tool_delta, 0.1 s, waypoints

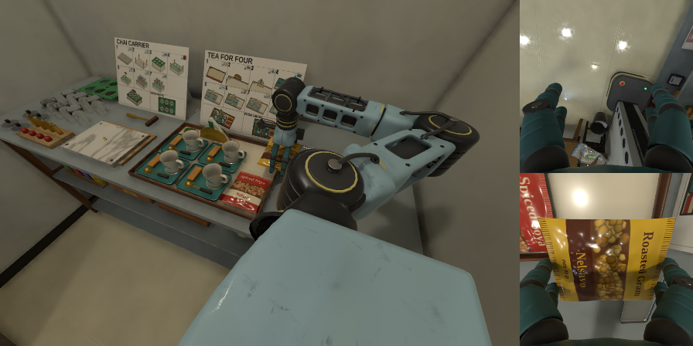R 82 447 472, 4 99 9, 36 -10 93, 112, tips 18 -74 126, 19 76 125, -19 75 125, -19 -75 126. L -402 367 -264, 0 100 0, 18 0 98, 112, tips 19 66 131, 19 -66 131, -19 -66 131, -19 66 131. Base. Head -67 49. Camera 1319, 0 75 66, 100 0 0

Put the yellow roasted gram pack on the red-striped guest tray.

R561502534500501500500t500513505i500479508m500481507r500518507 L500501499 B500500500 E503500
